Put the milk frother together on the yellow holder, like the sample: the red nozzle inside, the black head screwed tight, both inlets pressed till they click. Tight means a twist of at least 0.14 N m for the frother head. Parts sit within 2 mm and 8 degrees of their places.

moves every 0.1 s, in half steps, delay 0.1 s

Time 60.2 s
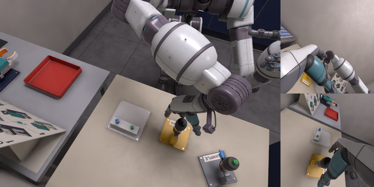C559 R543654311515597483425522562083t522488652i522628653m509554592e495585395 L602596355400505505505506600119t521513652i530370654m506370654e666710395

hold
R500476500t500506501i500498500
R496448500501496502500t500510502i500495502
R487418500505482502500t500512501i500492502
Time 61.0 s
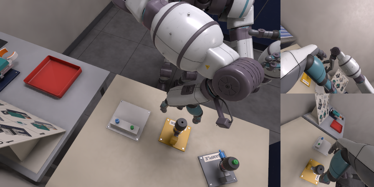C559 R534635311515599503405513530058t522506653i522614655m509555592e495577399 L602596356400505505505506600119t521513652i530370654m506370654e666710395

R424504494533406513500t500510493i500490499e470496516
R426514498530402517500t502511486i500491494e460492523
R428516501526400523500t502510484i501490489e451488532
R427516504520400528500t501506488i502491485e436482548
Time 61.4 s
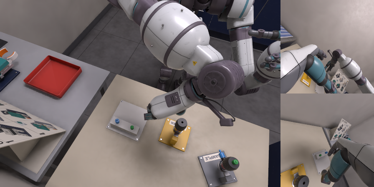C559 R518637312491595530407503464036t524521640i522599649m509555592e487576404 L602596355400505505505506600119t521513652i530370654m506370654e666710395

R426518507515398532500t500506493i502491486e413500555
R426526508510398535500t500508497i502492492e385536557
R426538511506400535500t500504499i501497497e369554569
R433564512504412531500t500500499i500497499e374574566
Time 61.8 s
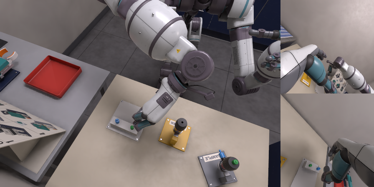C559 R501641313450585517455492411023t524529634i525589635m509555592e467580415 L602596355400505505505506600119t521513652i530370654m506370654e666710395

R447588510503430525500i500496500e386602554
R467602505501454515500t501500500e422598531
R483600501499476507500t500504500
R496582500499490503500t500503499i500498499
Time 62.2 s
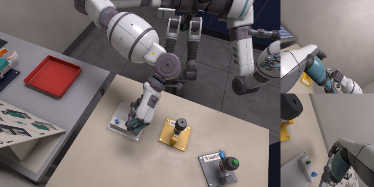C559 R492659313436577498491489401021t524528633i525585635m509555592e450597423 L601596355400506505505506600119t521513652i530370654m506370654e666710395

R501562502t500499500i500499500
R501536502t500501500
R500516500t500502500i500497499m500500499
Rt500501500i500501500m500499500
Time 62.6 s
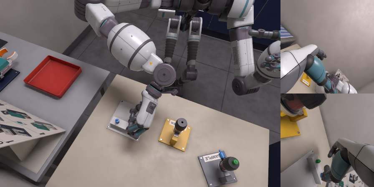C559 R492667314436577497492489401018t524531633i525584635m509555592e449602422 L602596355400506505505506600119t521513652i530370654m506370654e666709395

Rt500501500m500500501
R503502501i500500501
R501516502t500504500i500496500
R501536502t500501500i500498500e502508495
R500546500
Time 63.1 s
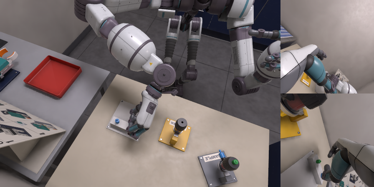C559 R493669314436577497492489401015t524533633i526582635m509555593e450603421 L602596356400505505505506600119t521513652i530370654m506370654e666710395

R502538499t500502500i500499500
R500526500t500501499i500497499m500500499
R500514500t500499500i500499500m499500500
Rt500502500i500499500
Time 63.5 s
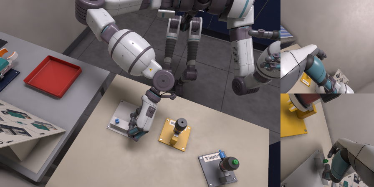C559 R493676314436577497492489401013t524534633i526581635m509555593e450605420 L602596355400505505505506600119t521513652i530370654m506370654e666710395

Ri500498499m500500499
Rt500499500i500500501m501500500
Rt500500501i500501500
Rt500499500i500500501m500500501
Rt500504500i501496500
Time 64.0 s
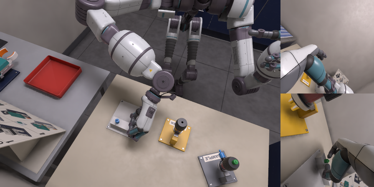C559 R493677314436577497492489401013t524534634i526581635m509555593e450605420 L602596355400505505505506600119t521513652i530370654m506370654e666710395

Rt500505500i501495500
Ri501495500
R500502500i500495500
Rt500502500i500495500
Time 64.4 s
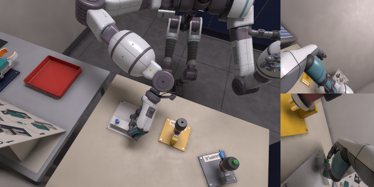C559 R493677314436577497492489401005t524539634i527574636m509555593e450605420 L602596355400505505505506600119t521513652i530370654m506370654e666710395

Rt500503500i500495500
Rt500500499i500500499
Rt500501498i500498498m500500499
Rt500504497i501495497m500500496
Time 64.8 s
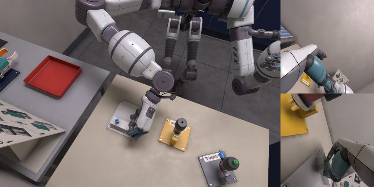C559 R493677314436577497492489401003t524540633i527572635m509555593e450606420 L602596355400505505505506600119t521513652i530370654m506370654e666710395

Rt501506497i501493497
Rm500500496
Rt501507498i501494498m500500496
Rm500500496
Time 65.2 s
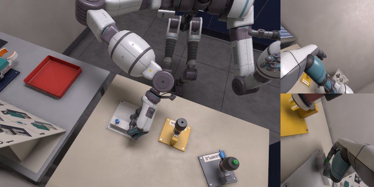C559 R493677314436577497492489401001t524541632i527571635m509555588e450606420 L602596355400505505505506600119t521513652i530370654m506370654e666710395

Rm500500496
R500498500m500500496
R500486500
R500468500m500500496
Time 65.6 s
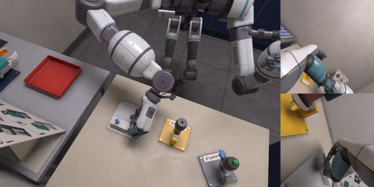C559 R493676314436577497492489401001t524541633i527571635m509555583e450605420 L602596355400505505505506600119t521513652i530370654m506370654e666710395

R503442501e499472512
R505420502500498500500e503462512
R513404500500496500500m500501498e502458514
R521400499500492500500e504458513
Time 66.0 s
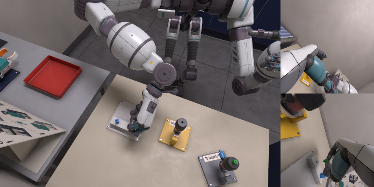C559 R494661314436577496494489401001t524541633i527571635m509555579e450599423 L602596355400505505505506600119t521513652i530370654m506370654e666709395

R537406498500484500500e500482509
R554414497500478500500e503492501
R569432496500472500500
R583446494500466500500
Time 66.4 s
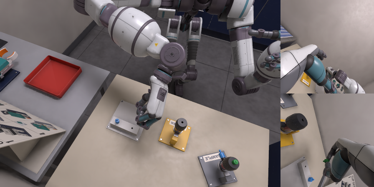C559 R504643312438577486508489401002t524541633i527571635m509556578e451595423 L601596355400505505505506600119t521513652i530370654m506370654e666709395

R594466493500462500500
R598478491500460500500e519490484
R599492490500460500500e519490484
R600496492500458500500e518496482
